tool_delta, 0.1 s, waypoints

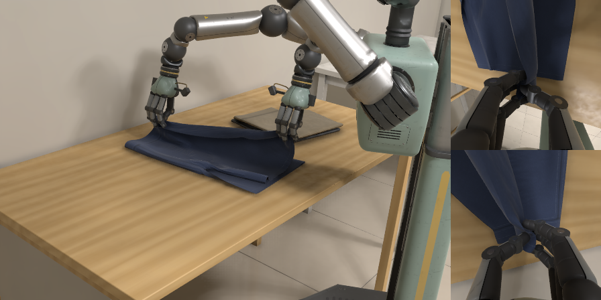R -172 648 1728, -16 97 -21, -58 -26 -77, 0, tips 0 -2 140, 23 4 144, 0 16 148, -23 2 143. L 219 613 1575, -16 97 -20, 58 26 77, 0, tips 0 -1 140, 23 -1 144, 0 -18 148, -23 4 140. Base. Camera 721, 2 39 92, 100 -6 0

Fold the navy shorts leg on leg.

R497493510494500500499t500516490i500493496m500478491r500495497 L501524527505500500500t500484489i500507496m500523490r500501500 B500501500
